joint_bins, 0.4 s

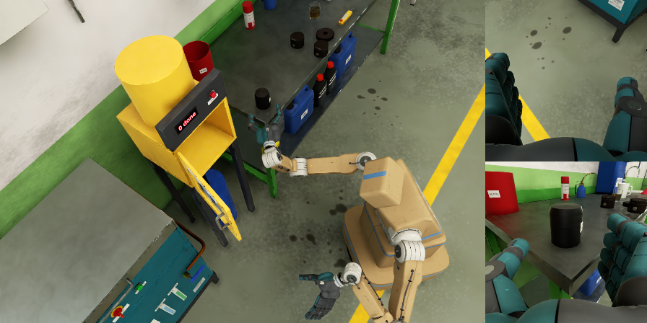R joints 95 38 89 -76 -109 111, 624 -516 980, -10 -99 -1, -99 10 0, 118, tips 0 -73 180, 43 70 184, 14 70 184, -14 70 184, -43 70 184. L joints 41 54 144 31 -101 134, 623 293 566, 75 7 -66, 3 -100 -7, 156, tips 0 97 180, 43 -93 183, 14 -93 183, -14 -93 183, -43 -93 183. Torso joints 23. Camera 755 639 2388, 2 -55 -84, -97 18 -14

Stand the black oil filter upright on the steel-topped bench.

done
